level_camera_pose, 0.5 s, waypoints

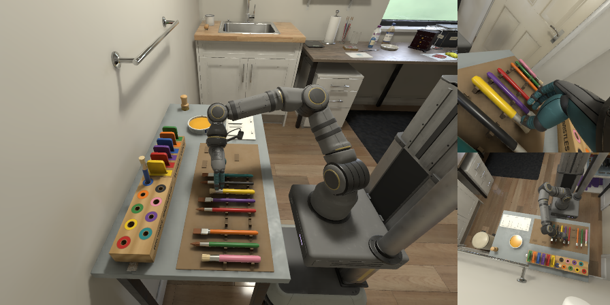R -21 521 443, 0 99 -17, -3 -17 -99, 23, tips 13 22 105, 20 57 105, 5 57 105. Base. Camera 577, 1 66 75, 100 -1 0
R495630361500599483497483401023t500500500i500500500m500500500 B500500500

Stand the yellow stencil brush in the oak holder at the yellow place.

R495639360500598482498482402023t500499500
